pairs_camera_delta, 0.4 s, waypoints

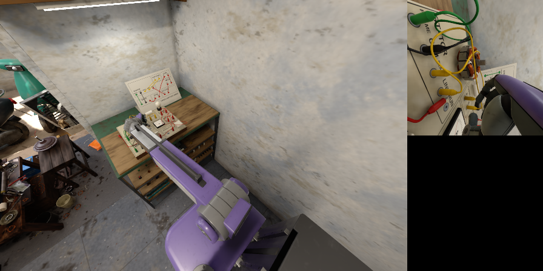R -414 -92 1000, 44 7 90, -73 -55 40, 7, tips 17 30 104, 18 68 105, 6 36 87, -9 32 79, -18 32 70. Base. Head -42 50. Camera 1673, 0 -65 -76

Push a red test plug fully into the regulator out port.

position x=-3 y=+6 z=-8 rotation rx=-0.2 ry=-15.8 rz=-18.3 grip=+1 thumb thumb_x=+0 thumb_y=+0 thumb_z=-1 index index_x=+0 index_y=+0 index_z=+0 middle middle_x=+0 middle_y=+0 middle_z=+0 ring ring_x=+0 ring_y=+0 ring_z=-1 little little_x=+1 little_y=+1 little_z=+1
